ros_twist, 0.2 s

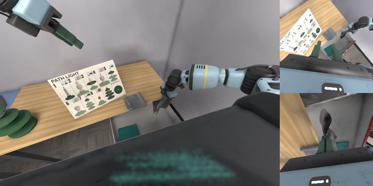R 439 -305 896, 4 12 -99, -99 -10 -6, 3. L 454 83 1319, 39 -41 -83, -73 -68 -1, 35. Base. Head -17 49. Camera 98 -23 1433, 63 -19 -75, -29 -96 0

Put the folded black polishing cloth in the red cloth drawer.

right_twist: {linear: {x: 0.008, y: 0.000, z: -0.058}, angular: {x: -0.04, y: 0.05, z: 0.00}}
right_gripper: {position: 0.000}
left_twist: {linear: {x: 0.000, y: 0.000, z: 0.000}, angular: {x: 0.00, y: 0.00, z: 0.00}}
left_gripper: {position: 0.035}
cmd_vel: {linear: {x: 0.000, y: 0.000}, angular: {z: 0.00}}
head: {pan: 0.00, tilt: 0.00}
